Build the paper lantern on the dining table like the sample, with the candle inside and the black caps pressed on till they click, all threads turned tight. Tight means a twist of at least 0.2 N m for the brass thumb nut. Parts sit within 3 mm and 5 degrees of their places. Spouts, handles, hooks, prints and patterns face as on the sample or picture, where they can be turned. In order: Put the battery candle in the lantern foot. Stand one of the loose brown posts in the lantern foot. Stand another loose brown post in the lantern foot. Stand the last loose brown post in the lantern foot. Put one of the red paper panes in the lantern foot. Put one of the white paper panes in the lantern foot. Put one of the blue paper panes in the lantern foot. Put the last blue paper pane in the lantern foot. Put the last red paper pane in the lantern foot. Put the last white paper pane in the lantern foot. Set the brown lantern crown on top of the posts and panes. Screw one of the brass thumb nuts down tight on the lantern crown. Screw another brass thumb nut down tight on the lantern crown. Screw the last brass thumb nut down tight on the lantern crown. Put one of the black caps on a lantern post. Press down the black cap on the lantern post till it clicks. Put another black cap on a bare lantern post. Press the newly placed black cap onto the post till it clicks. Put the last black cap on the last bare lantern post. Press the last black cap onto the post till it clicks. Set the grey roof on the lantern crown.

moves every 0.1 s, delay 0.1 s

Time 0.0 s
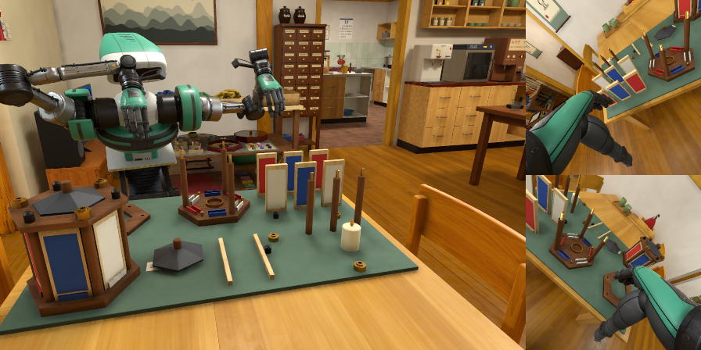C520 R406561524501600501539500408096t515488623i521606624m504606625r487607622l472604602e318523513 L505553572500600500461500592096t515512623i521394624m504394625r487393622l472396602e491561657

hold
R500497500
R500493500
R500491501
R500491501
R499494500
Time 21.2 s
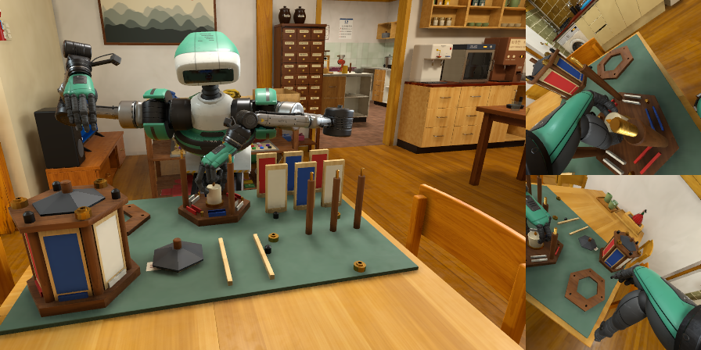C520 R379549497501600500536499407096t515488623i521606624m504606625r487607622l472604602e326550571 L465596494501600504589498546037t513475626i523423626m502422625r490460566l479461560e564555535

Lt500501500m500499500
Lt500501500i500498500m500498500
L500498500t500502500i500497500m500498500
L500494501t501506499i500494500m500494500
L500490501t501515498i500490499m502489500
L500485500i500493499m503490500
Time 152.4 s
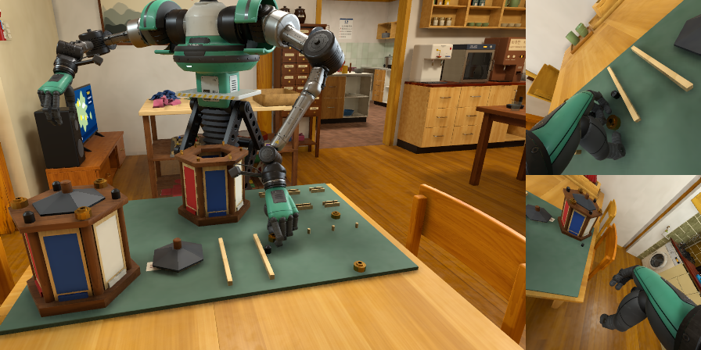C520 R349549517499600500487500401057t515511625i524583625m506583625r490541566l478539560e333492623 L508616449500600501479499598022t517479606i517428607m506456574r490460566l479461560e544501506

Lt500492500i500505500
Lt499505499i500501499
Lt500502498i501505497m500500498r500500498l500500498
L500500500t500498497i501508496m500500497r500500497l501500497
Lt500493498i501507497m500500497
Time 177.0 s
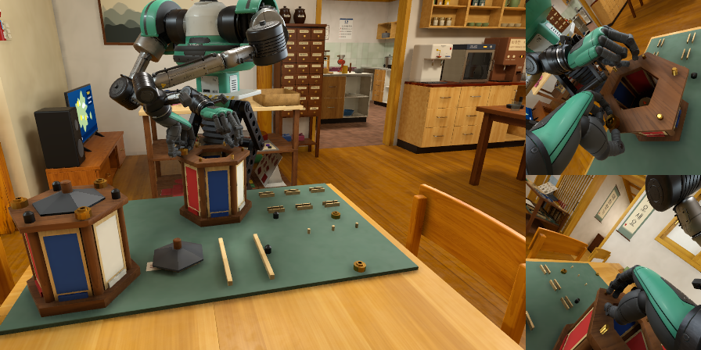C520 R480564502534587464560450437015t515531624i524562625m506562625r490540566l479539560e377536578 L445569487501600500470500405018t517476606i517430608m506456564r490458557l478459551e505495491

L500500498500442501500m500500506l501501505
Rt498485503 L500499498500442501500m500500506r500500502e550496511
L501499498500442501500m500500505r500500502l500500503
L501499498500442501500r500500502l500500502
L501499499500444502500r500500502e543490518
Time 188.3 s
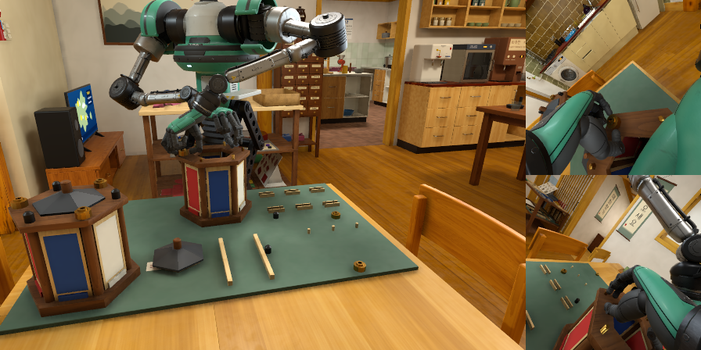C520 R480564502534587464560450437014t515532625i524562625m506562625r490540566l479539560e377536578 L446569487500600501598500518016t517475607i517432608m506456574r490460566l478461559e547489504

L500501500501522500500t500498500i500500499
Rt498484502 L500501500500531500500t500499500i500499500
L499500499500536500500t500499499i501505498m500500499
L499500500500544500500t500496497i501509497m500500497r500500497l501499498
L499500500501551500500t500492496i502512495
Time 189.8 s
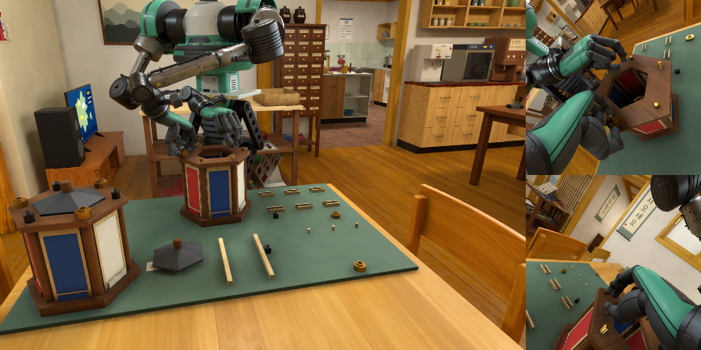C520 R480564502534587464560450437014t516532624i524562625m506562625r490540566l479539560e377536578 L445569487500600500435500424011t518471606i518435608m507456564r490459557l478459552e501493491

L501500500500535500500m500499499r500499499l500499499
L501499499500514499500t500497498i501506497r499498499
Li501505498
Rt498484502 Lt499498498i500504498
L500499499500498500500t500498499
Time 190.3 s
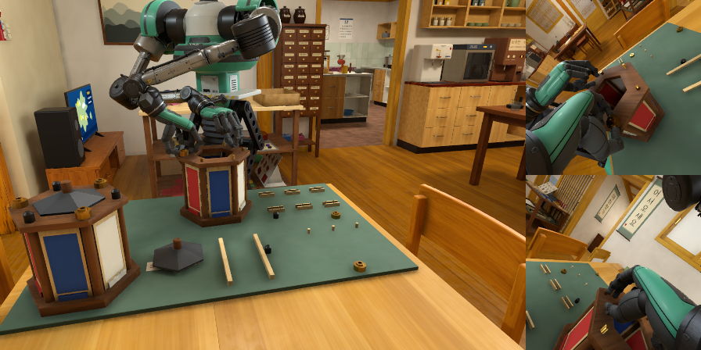C520 R480564502534587464560450437014t515532624i524562625m506562625r490540566l479539560e377536578 L446570487500600500406501467011t518471606i518435608m507455563r490457556l478458551e496491491

L500499499500492501500t500499499i500502499
L501499499500484501500t500501500i500499500
L501499498500469501500t500502500
L500500499501455500500t500502500i500498500e513504500
L500500498501447500500t500503500i500498500
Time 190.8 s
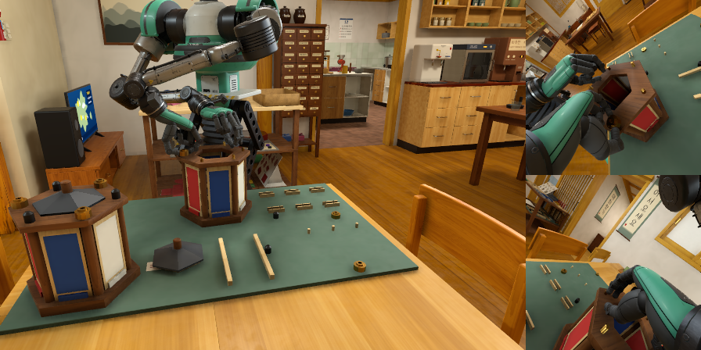C520 R480564502534587464560450437014t515532624i524562625m506562625r490540566l479539560e377536578 L446569487500600500417500444013t517472606i517434608m507455563r490457556l478458551e498492491

L499500498500446501500t500504501i500496500
L500501499500446501500t500504500
Rt497484503 L500501499500446501500t500502500m500501505r501502503l500500502e539502504
L501500498500446501500m500501506r501504504l501502505
L501500498500446501500m500500506r500501505l500501503
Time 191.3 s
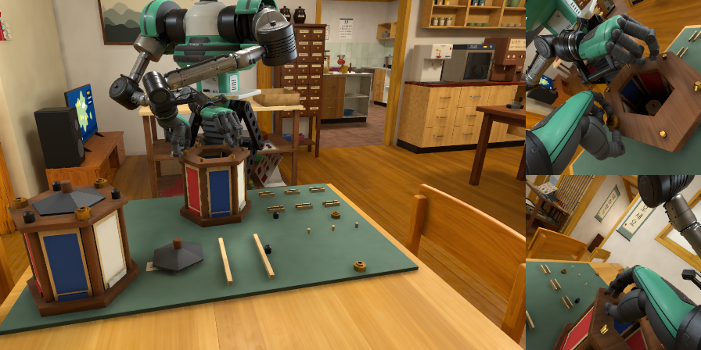C520 R480564502534587464560450437015t515532624i524562625m506562625r490540566l479539560e377536578 L445569486500600500499500400020t517477606i517430608m507455564r490457556l478458551e513495492

Rt498484502 L501500499500446501500m500500506r500501503l501502505e546496513
L501500499500446501500m500500505r500500502l500500503
L501500499500446501500m500501504r500500502l500500502
L502500499500447501500r500500502l500500502
L502500500500453501500i499500500r500500502e528488514
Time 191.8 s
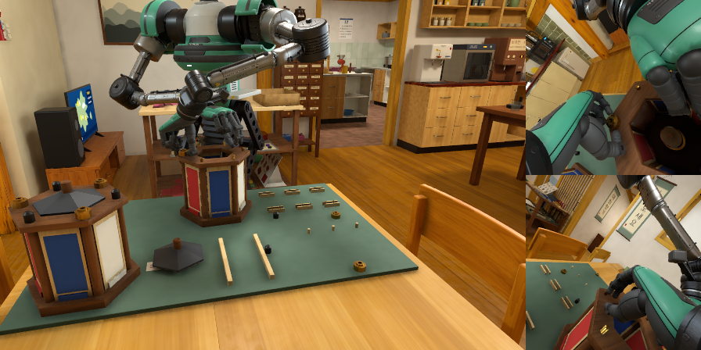C520 R480564502534587464560450437014t515532625i524562625m506562625r490540566l479539560e377536578 L446569486501600500583499444019t517477606i517430608m506456573r490460562l478460557e536493499

Rt498483501 L501500500499459501500r500500502
L500500500499465501500r500500502
L499499500500478501500r500500502l501501501
hold
L500500500
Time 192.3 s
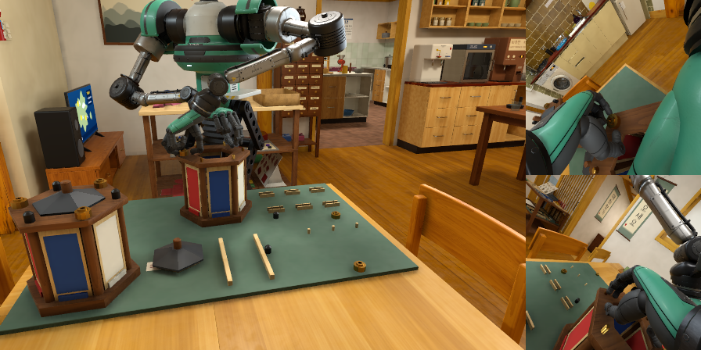C520 R480564502534587464560450437015t515532624i524562625m506562625r490540566l479539560e377536578 L446569486500600500600500509019t517477606i517430608m507457574r490460565l478461559e546489504

hold
Lt500497500i501503500
L500500499500503500500t500495500i501505500
Rt498484503 L499500499501506501500i501505500
L499500499501510501500t500497500i500500499
Rt498485503 L499500500500514500500t500498500
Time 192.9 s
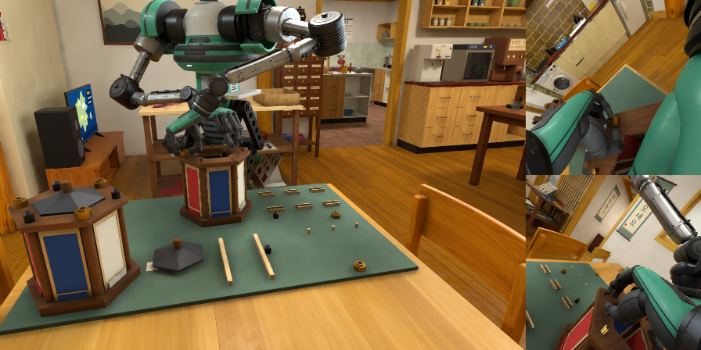C520 R480564502534587464560450437015t515532624i524562625m506562625r490540566l479539560e377536578 L446569486500600501600500506013t517473607i518433608m507457574r490460566l479461560e546489504

L500501499500525500500t499501499i500503499
L499500499500535500500t500497498i501508498m500500498r500500498l500500498
Rt499484502 L498500499500542500500t501493497i502511496m500500497r500500497
L499500501501548500500t501492497i502511495m500500497l501500497
L499500501501552500500t501491497i502511496m500500497r500500497
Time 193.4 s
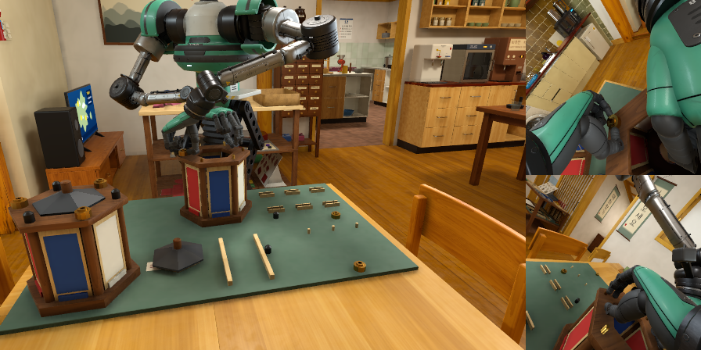C520 R480564502534587464560450437014t515532624i524562625m506562625r490540566l479539560e377536578 L445569486500600500590500457011t517472605i518435607m507457572r490460564l479461558e539491500

L500500501500553500500m500500497r500500497l501499497e457507484
L500500501500553500500m500500497
L500501501500554500500t500491496i502511495m500500497r500500497l500500498
Rt498484502 L501501501500554499500m500500497l500500498e455499491
L501501501500553499500m500500497r500499497l500500498
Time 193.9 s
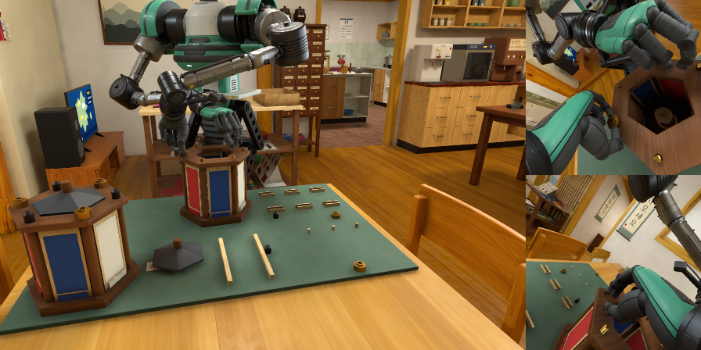C520 R480564502534587464560450437015t516532624i524562625m506562625r490540566l479539560e377536578 L445569486500600501516501401010t518471606i518436608m507457567r491460560l479460555e517496493

L501501500500553499500
L501501500500553500500m500499498l500499498e468493498
L502501500499553500500
Rt498484502 L502501499499553500500i502512494r499499499
L501501499500543499500
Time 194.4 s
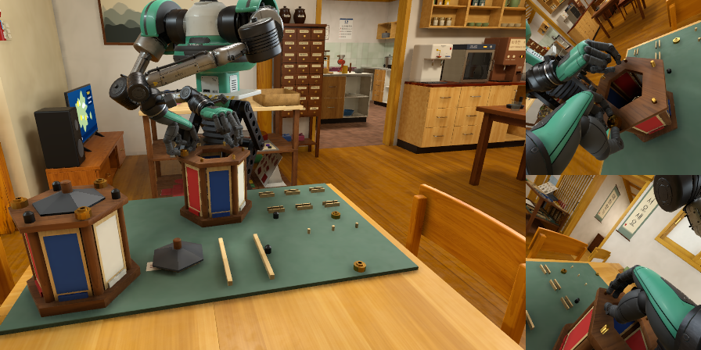C520 R480564502534587464560450437015t515532624i524562625m506562625r490540566l479539560e377536578 L446569487500600501428500431010t518471606i518436608m507456564r491459557l479460552e499493491

L501501499500523499500m500499499r499499499l500499499
hold
hold
L500500498500487500500t500493497i501510496r500499500
L501500497500473501500t500497499i500504499e507502500
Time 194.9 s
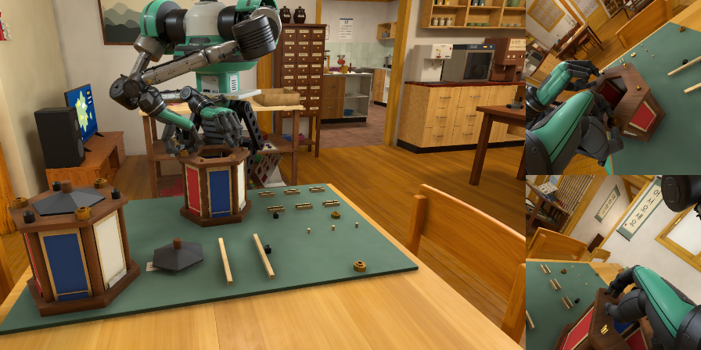C520 R480564502534587464560450437015t515532624i524562625m506562625r490540566l479539560e377536578 L446569487501600500406501465011t517471606i518436608m507455563r490458556l478459551e496491491

L501500497500460501500t501500500i500499500r500501500
L500500498500451501500t501502500r500501500
L500501498500446500500t501503500i500498500e525506501
L500500498500445500500t500503500i500498499
L500500498500445501500t500505501i500495500m500501501r500500501l500501501
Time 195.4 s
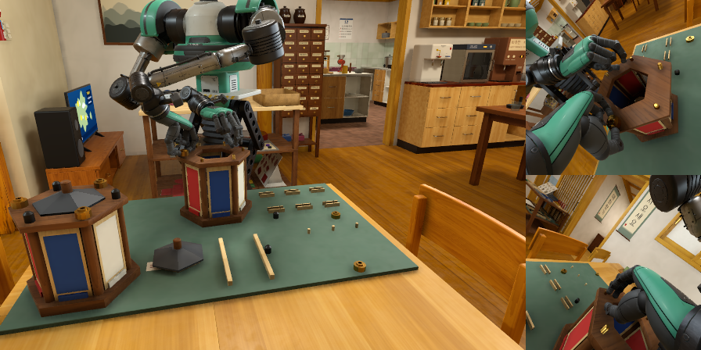C520 R480564502534587464560450437015t515532624i524562625m506562625r490540566l479539560e377536578 L446569486500600500453500412014t517473606i518434609m507455563r490459556l478459551e504494491

L500500498500446501500t500503500i500496499m500501505r500501502l501503503e543501506
L501500498500446501500m500501506r500501506l500501504
L501499498500445501500m500500506r500501505l500501503
L501499498500445501500i499500500m500500506l500499504e548494515
L501499498500445501500m500501505r500500502
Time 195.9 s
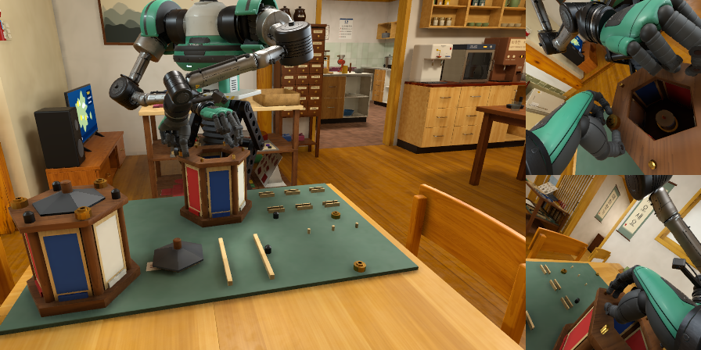C520 R480564502534587464560450437015t515532624i524562625m506562625r490540566l479539560e377536578 L446569486501600500547499412019t517477607i517429607m507456569r490460561l478460554e525495495

Rt498484502 L501499499500447502500r500500502l500500503
L502500500500450502500m500500502r500500502e533488516
L501500500500455501500r500500502
L500499500500460501500r500500502l501500501
L500500500500464501500r500500502l501500501e514501510
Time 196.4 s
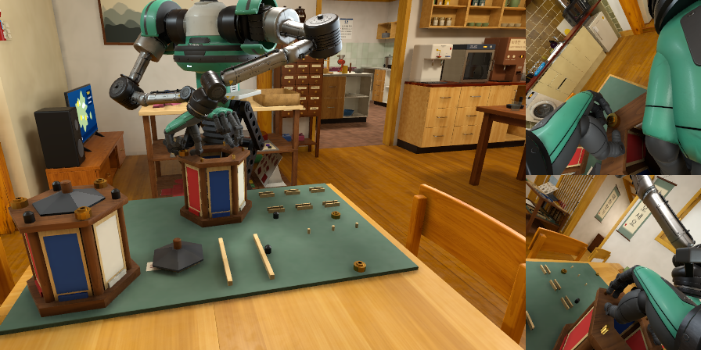C520 R480564502534587464560450437015t515532624i524562625m506562625r490540566l479539560e377536578 L446569486501600500599499484019t517477606i517429608m507456574r490460564l478461558e543490502

L500499500500476501500
L500499499500489501500
L500500499
hold
Lt500498500i500502500
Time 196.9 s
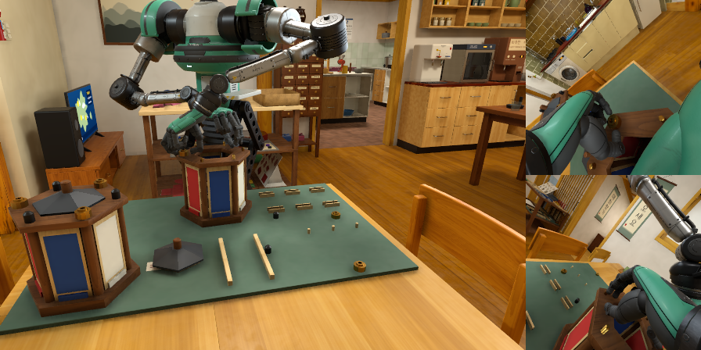C520 R480564502534587464560450437015t515532624i524562625m506562625r490540566l479539560e377536578 L446569486500600501598500520019t517477606i517429608m507456574r490460566l479461559e547490505

L500500499500503500500t500495500i500505500
L499500499500507500500
Rt498485502 L499500499500511500500i500505500
L499500499500513500500i500505500
L500501499500521499500t500499500i500501500
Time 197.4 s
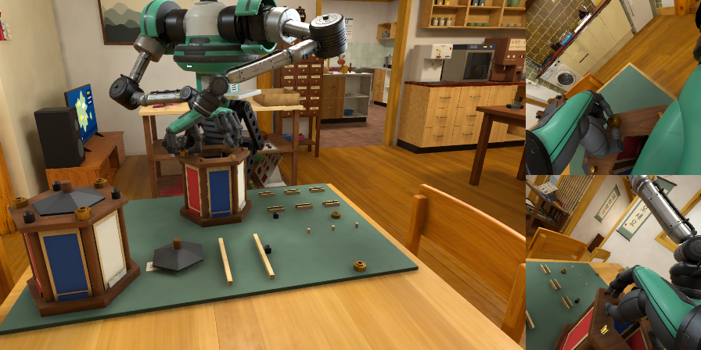C520 R480564502534587464560450437015t515532624i524562625m506562625r490540566l479539560e377536578 L446569486500600501599500511012t517472607i517433608m507456574r490460566l479461559e546490504

L500501499500531499500t500500499i501503499
L499500500501538500500t500496498i501507497m500500497r500500497l500500498
L499500500501546501500t500492496i502511494
L499500501501552501500t501493497i502509495m500500497r500500497l501500497
L499500501500556500500t501493498i502510496m500500497r500500497
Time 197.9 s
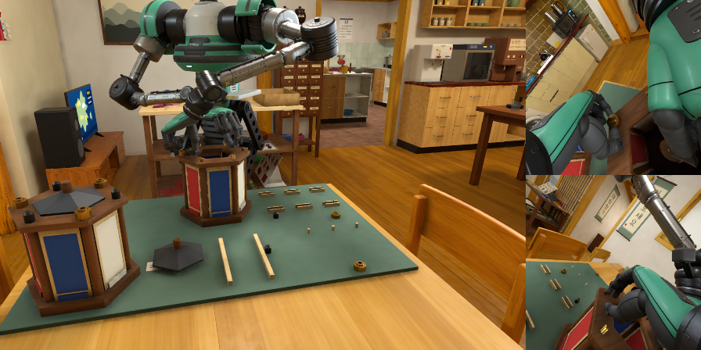C520 R480564502534587464560450437015t515532624i524562625m506562625r490540566l479539560e377536578 L446569486500600501589500454010t517471606i517435608m507456572r490460564l479461558e538493500

L500499501500557500500t501492498m500500497r500500497l501499498e453505483
L500499501500556500500i502511495m500500497r500500497l500500498
L501500501500556500500t501491497m500500497r500500497l500500498
L501500501500556499500i502511494m500500497l500500498e455499493
L501500500500556499500t502490496m500500497r500499497l500499498
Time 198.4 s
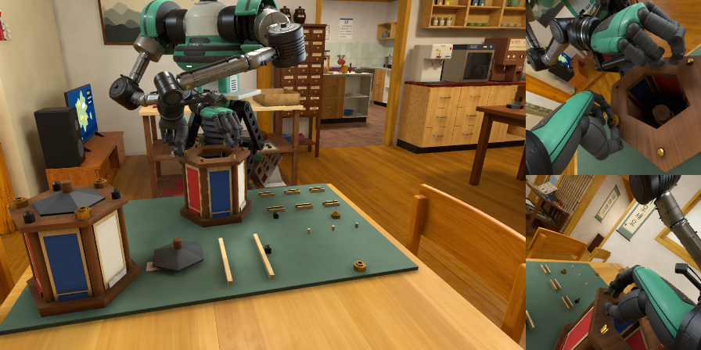C520 R480564502534587464560450437014t515532624i524562625m506562625r490540566l479539560e377536578 L445569486499600500507500400010t517471606i518436608m507456567r490460560l479460554e515496492

L502500500500556499500i502512494m500500497l500499498e465494497
L502500500500556500500
L502500500500556500500
L501500499500553500500m500499499r499499499l500499499e483485498
L501500499500535499500
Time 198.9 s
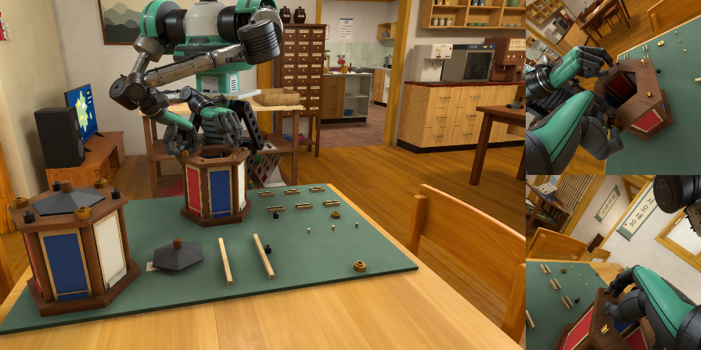C520 R480564502534587464560450437014t515533624i524562625m506562625r490540566l479539560e377536578 L446569487500600500418500443010t517471606i517436608m507456564r490459557l478459552e499494491

Rt498484503
L500500498500502500500r500498499
hold
Lt501492497i502510495r500499500
L500499498501492501500t501497499i501504499r500501500
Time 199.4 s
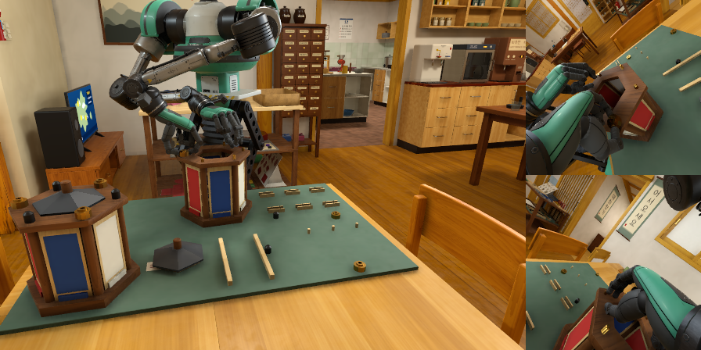C520 R480564502534587464560450437014t515532624i524562625m506562625r490540566l479539560e377536578 L446569487500600500404500471010t517471606i517435608m507455563r490457556l478458551e496490490

L501499498501483501500t500501500i500499500
L501499498500467501500r500501500
L500500498500452500500t500502500i499498500e513506501
Rt498483502 L499501498500444501500t500503500i500498500
L499500498500443501500t500506501i499495499m500500501r500500501l500500501
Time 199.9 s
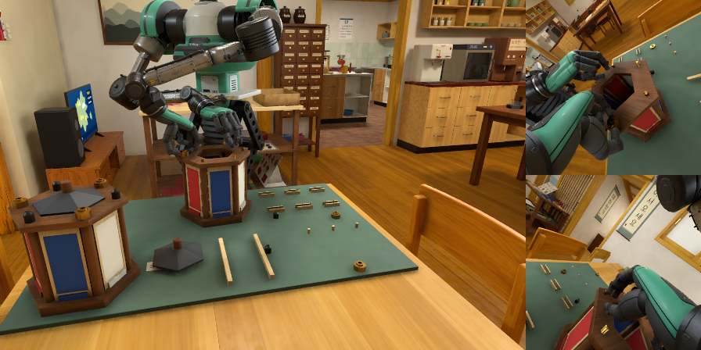C520 R480564502534587464560450437014t515532625i524562625m506562625r490540566l479539560e377536578 L446569486500600500425500433013t517472607i517434609m507455563r490458556l478458551e499492491

L500501499501442501500t500505500i500495499m500501505r500502503l500502504e536505502
L500500499501442501500t500502500i500497499m500500506r500501506l500501503
L500500498500442501500m500500506r500501504l501502505
L500499498500442501500i500501500m500500506l500500503e549497511
Rt498483501 L501500499501442501500r500499504l500500503
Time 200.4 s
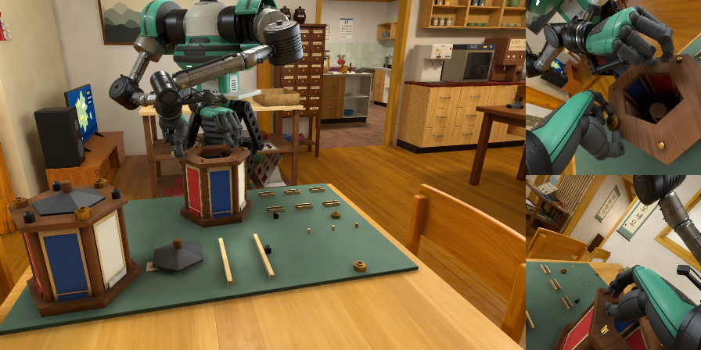C520 R480564502534587464560450437014t515532625i524562625m506562625r490540566l479539560e377536578 L446569485501600499519499402020t517478607i517428608m507455569r490460561l478460555e518495493

L501500499500443501500m500501503r500500504l500500502
L501500499500444501500r500499503e544490518
L501499499500446501500m500500501r500500502l501500501
L501499499500451502500l501500501
Rt499484502 L500499500500458502500
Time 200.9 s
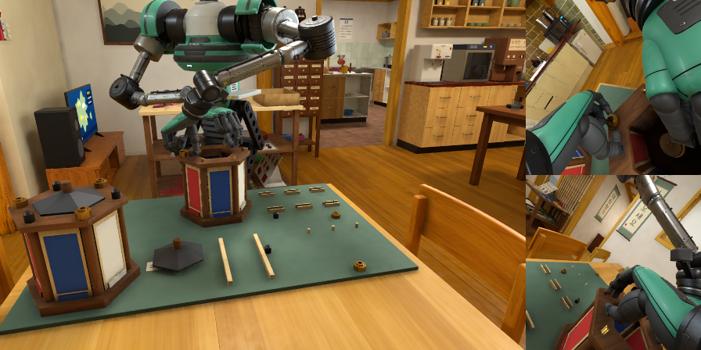C520 R480564502534587464560450437015t515532623i524562625m506562625r490540566l479539560e377536578 L446569485502600500593498464019t517477607i517429608m507457574r490459565l478460558e540491500

L500499501500462501500l500501501
Rt499484503 L499499500500472501500
hold
hold
hold
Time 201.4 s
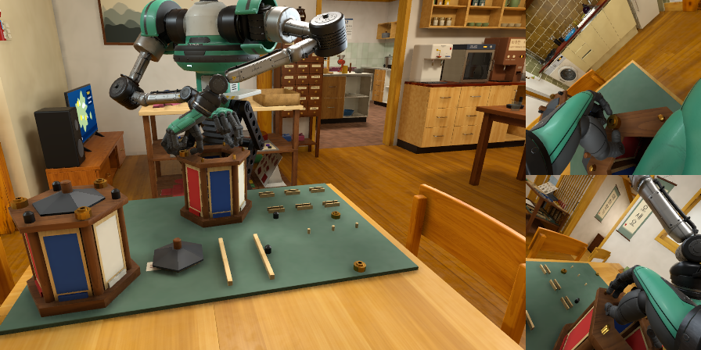C520 R480564502534587464560450437015t515532624i524562625m506562625r490540566l479539560e377536578 L446569486500600501598500519019t517477607i517429608m507456574r490460566l478461560e547489504

Rt499484502 Lt500499500i500501500
R498509499 L500500500500502500500t501495500i501505500
R498510499t499485502 L500500499500506500500
R498511499 L500500498500510501500i500505500
R498512499 L500500498500514501500t500501500
Rt499484503 L500500498500523500500t500494497i501508496m500500499r500500499l501500499
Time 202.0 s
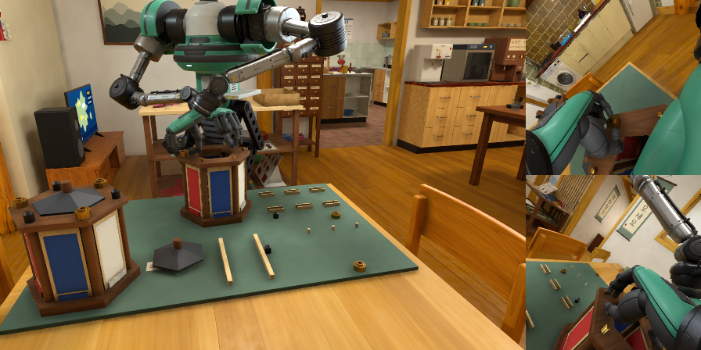C520 R480564502534587464560450437014t515533623i524562625m506562625r490540566l479539560e377536578 L446569486500600501599500511013t518473607i518434608m507456574r490460566l478461560e546489504

R499511499 L500500499501532500500t501484492i504516490m500500497r500500497l501500497
L500501499501537500500t502477489i505522486
Rt499482503 L500500500500539500500m500500497r500500497l501500497
L500500501500540500500t502477488i504524486m500500497r500500497l501499497
Rt498481503 L500500500501540500500m500500497
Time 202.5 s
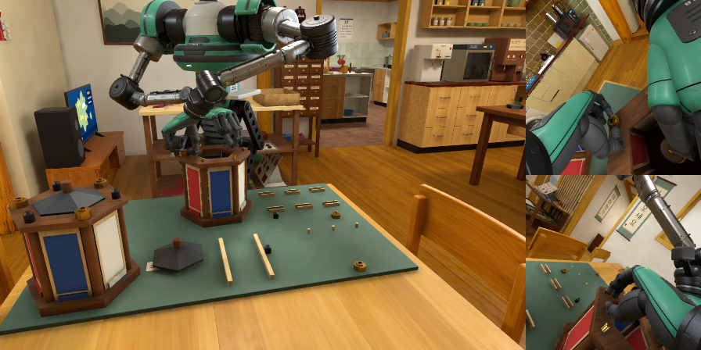C520 R480565503534587464560450437012t516534623i524562625m506562625r490540566l479539560e377536578 L446569485500600500590500456010t519471606i517435607m507456571r490460563l479461557e539491500

L500501500501539500500i505524485m500500497r500500497l500500498
Rt498480503 L500501500500539500500t500477487m500500497r500500497l500500498
L501501500500539500500
L501501500500539500500t500478488i505523485m500500497r500499498l500499498e466501491
Rt498479503 L501501500500539500500
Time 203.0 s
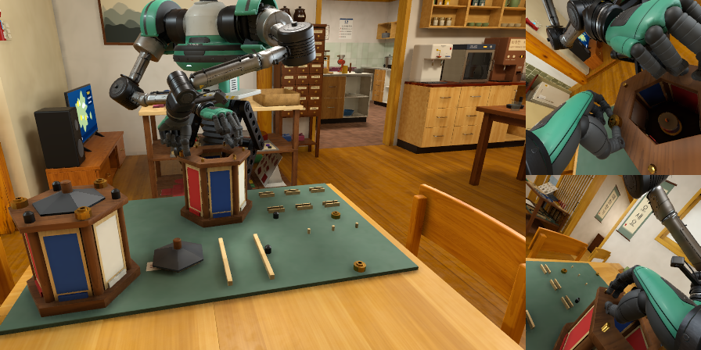C520 R480565503534587464560450437013t516534623i524562625m506562625r490540566l479539560e377536578 L445569485500600501539501408010t520470607i518435608m507456566r490460559l479460553e523496494

L501501500500539499500t500480489i505522486m500499497r500499498
L501501500500539499500t499481489r499499499l500499499
Rt498478503 L501501500500539500500r499499499e474496497
L502501499500539500500r499499499
Rt498477503 L502501499500539500500
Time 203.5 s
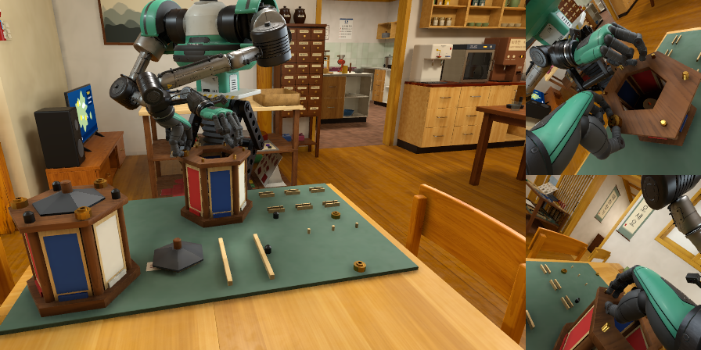C520 R480565503535587464560450437013t516534623i524562625m506562625r490540566l479539560e377536578 L446569486500600501468501405010t520471607i517435608m507455563r490458557l478459551e507495491

L501501499500539500500t499481490i505521487r500499499
L501501499500539500500e485492499
Rt498476503 L501501498500538500500
L501501498500537500500
L500501498500525500500t499482490
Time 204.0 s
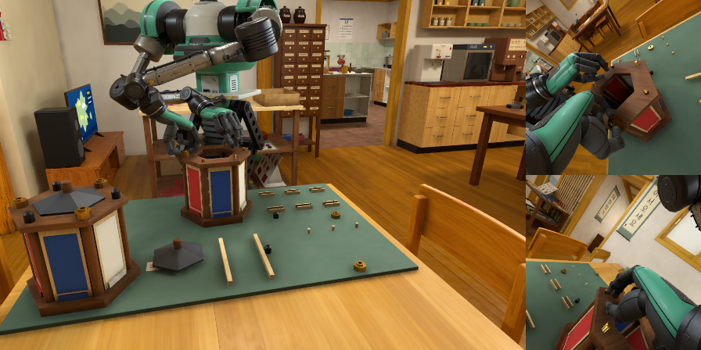C520 R480565503535587464560450437013t515534623i524562625m506562625r490540566l479539560e377536578 L446569486501600501414501449010t520470607i517435608m507455563r490457556l478459551e498492491

Rt498476503 L500501498
hold
Rt499475503 Lt498482490
Lt498485493i503517490
L500500498500497501500t499494498i501507497
L500500498500494501500t500501500i500500501
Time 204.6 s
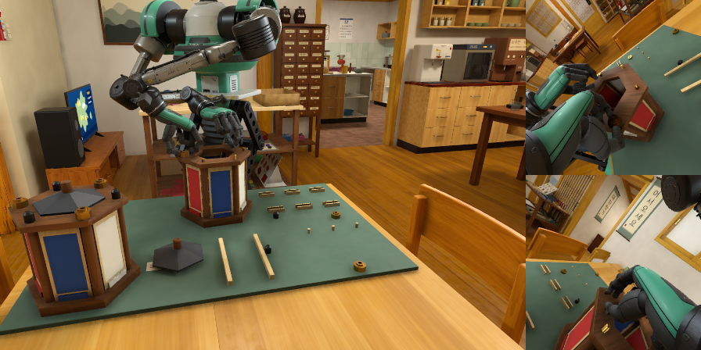C520 R480564502535587464560450437013t515533624i524562625m506562625r490540566l479539560e377536578 L447569486501600501405501470010t520470607i517435608m507455563r490457556l478459551e497492491

R498512499 L500500498500489501500i500499500
Rt499475502 L501501498499484501500t501502500i500498500
L500501498499471501500t501503500i500498499e508502500
L500500498500458501500t500506501i499495499m500500501r500500501l500500501
L500500498501451501500t498506501i499495499m500501505r500500503l500501503
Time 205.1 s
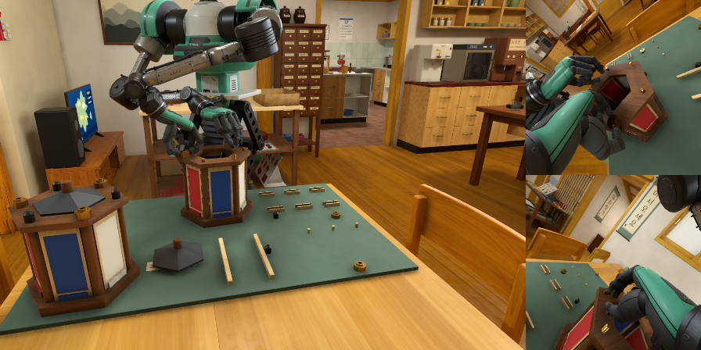C520 R480564502535587464559450437013t515533624i524562625m506562625r490540566l479539560e377536578 L446569486500600499416500445014t519473607i517433609m507455563r490457556l478459551e499493491

L500501498500449501500t498502499i500497499m500501506r500501504e524505501
L500500498500449501500t498500499m500500506r500502506l501502506
Rt498475503 L500500498500452501500t499499499i500501500m500500506r500501504l500500504
L500500499501468501500m500500505r500499504l500500503
L500500500501487501500r500500502l500500502
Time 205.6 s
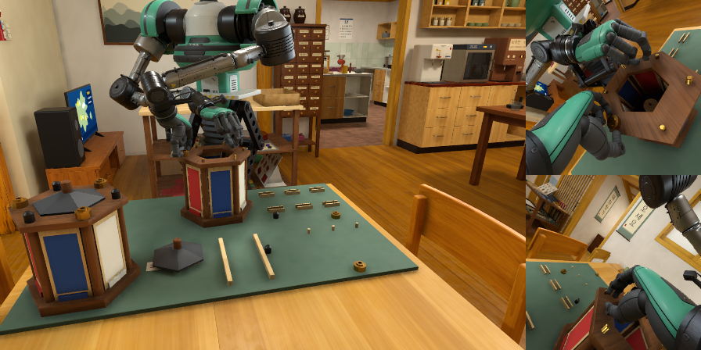C520 R480564502535587464560450437014t515533624i524562625m506562625r490540566l479539560e377536578 L446569485500600499491499400020t517477607i517429608m507456570r490459562l478460557e512495492

Lr500500502
Rt499475502 L500500499500500500500m500500501
Lr500501501l501500501
Lt500498500i500502500r500501501
L501500499500501500500t500495500i500505500r500501501
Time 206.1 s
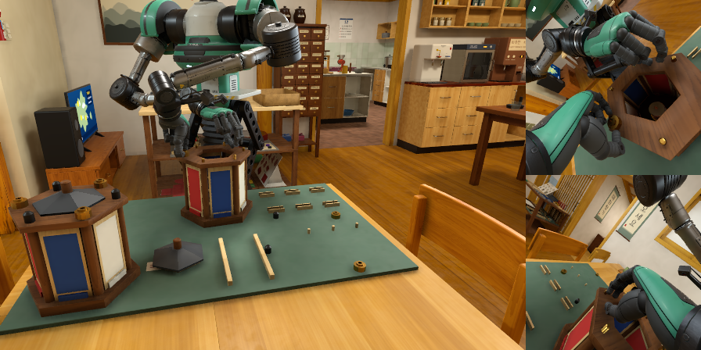C520 R480564502535587464560450437014t515533624i524562625m506562625r490540566l479539560e377536578 L446569485500600500503500400019t517477607i517429608m507456574r490459565l479460559e514496492

L500500499
L500500499500502500500i500505500
Lt500498500i500505500
L500501499501502500500t500495498i501507497m500500499r500500499l500500499
L500501499501503500500t501486493i503515491m500500497r500500497l500500498
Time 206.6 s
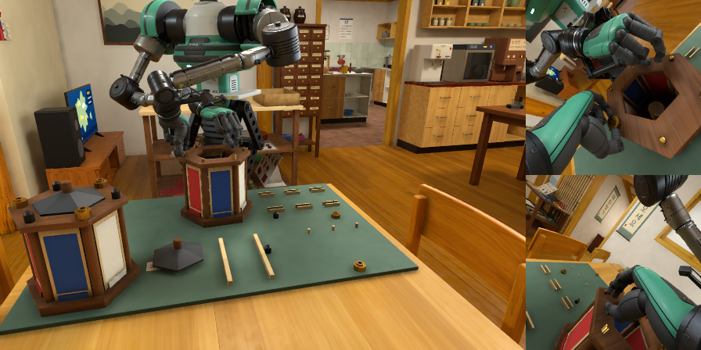C520 R480564502535587464560450437014t515533624i524562625m506562625r490540566l479539560e377536578 L446569485500600500500500400012t517473607i517435608m507456574r490460566l479460559e514496492

Rt498474502 L500501499500507500500t502478488i505522485l500500497
L500501499500511500500m500500497r500500497
L501501499500517500500t502476487i505524485m500500497r500500497l501499498e487497498
L501501500500521500500m500500497r500500497l501499498
L501501500501518500500m500500497r500500497l501499498
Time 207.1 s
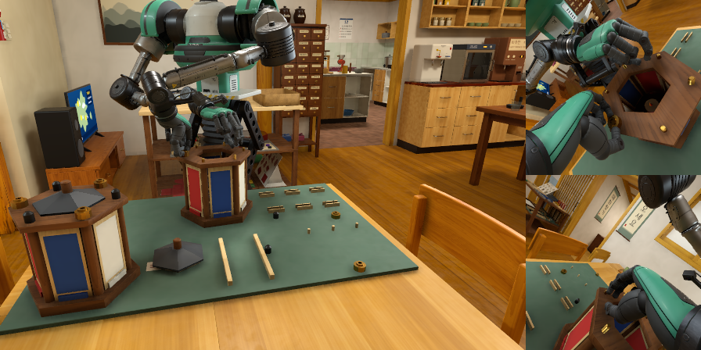C520 R480564502535587464559450437014t515533624i524562625m506562625r490540566l479539560e377536578 L446569486500600500480500402011t519472606i517435608m507456569r490460561l479460556e510495492

L501501499501512499500m500500497r500500497l500500498
L501501499500509499500
L502501499500508500500t499477488m500500497r500499498l500500498
L502501499500508500500
L502501499500509500500t498478488i505523485m500500497l500499498
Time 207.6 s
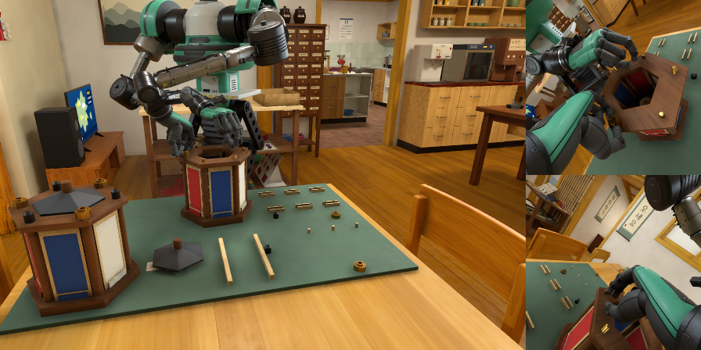C520 R480564502535587464559450437014t515533624i524562625m506562625r490540566l479539560e377536578 L446569486500600500461500408011t521471607i517435609m507456565r490460558l479459553e506495491

L502502499500509500500t497479488m500499498r499499499
R501500499500500500500 L501500499500498500500i505522486
Lt497479489r500499499
R500503499 Lr500499499
Rt499483501
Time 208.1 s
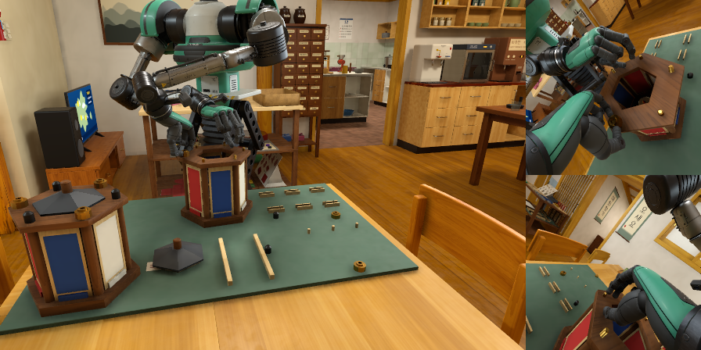C520 R481563502535586464559449438022t514524625i524562625m506562625r490540566l479539560e377536578 L446569486500600500459500409011t520471607i517435609m507455563r490458557l478458551e505495491

Rt499485501
Rt499486501 L500500499t498485493i504517491r500499500
Rt499488501 Lt499495498i501505498r500499500
Rt499489501 Lt500501500i499500500r500501500
Rt500490501 L501500499t499502500i497499500r500501500
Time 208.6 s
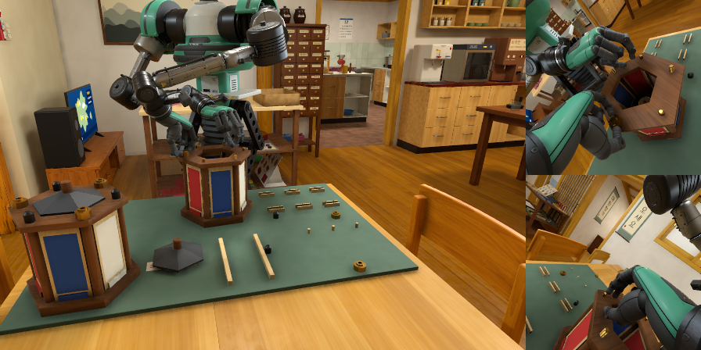C520 R481563502535586464559449438022t514525625i524562625m506562625r490540566l479539560e377536578 L446569486500600500459500409012t520472607i519435609m507455563r490457556l478458551e505495491

Rt500491501 Lt500503500i499498500
Rt500493501 Li500498500
Rt500494501 Lt498506500i499493499m500501502r500500502l500501501
Rt500495501 Li499493499m500501506r500500504l500501503
Rt500495501 Lt497504500i499495499r500501503l500501503
Rt500496501 Li500499499m500500506r500501506l501501505
